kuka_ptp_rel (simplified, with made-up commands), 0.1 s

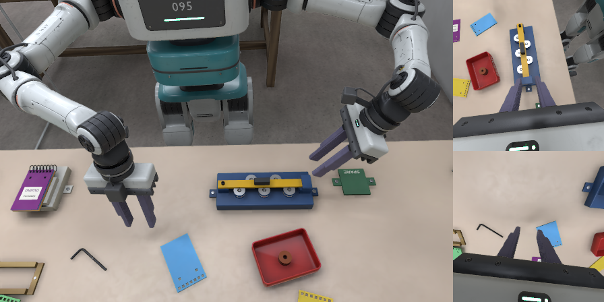R joints 87 26 -86 82 -103 86 62, 573 -116 93, 21 0 -98, 9 100 2, 44. L joints 74 67 -68 91 -70 87 -69, 464 306 127, -1 -47 -88, -100 3 0, 34. Torso joints 384. Base. Camera 851 111 730, -59 -3 -81, 2 100 -5

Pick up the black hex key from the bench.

R: PTP_REL {A1 -0.57, A2 2.58, A3 0.56, A4 -0.69, A5 0.98, A6 -2.42, A7 -10.73}
